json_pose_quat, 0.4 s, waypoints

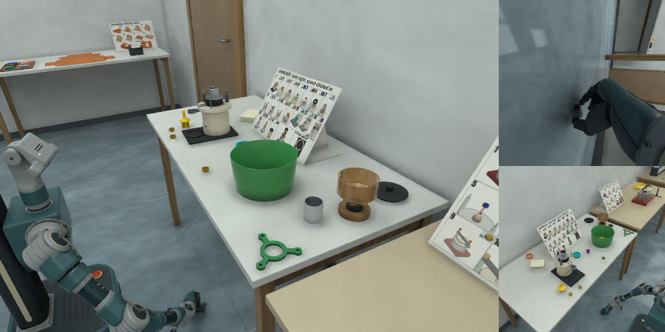R 518 -72 16, 69 16 -71, -24 97 -1, 16, tips 15 25 124, 15 69 125, 6 44 74, -10 40 66, -21 39 59. Base. Camera 313 -1142 1333, 36 80 -48, 90 -43 -4
{"arm": {"position": [0.518, -0.072, 0.016], "rotation": [0.380, -0.112, 0.917, 0.042], "gripper": 0.016, "thumb": [0.015, 0.025, 0.124], "index": [0.015, 0.069, 0.125], "middle": [0.006, 0.044, 0.074], "ring": [-0.010, 0.040, 0.066], "little": [-0.021, 0.039, 0.059]}, "base": [0.000, 0.000, 0.000]}

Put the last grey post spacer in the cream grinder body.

{"arm": {"position": [0.518, -0.071, 0.012], "gripper": 0.018, "thumb": [0.015, 0.023, 0.124], "index": [0.015, 0.070, 0.125], "ring": [-0.010, 0.040, 0.065], "little": [-0.021, 0.039, 0.060]}}
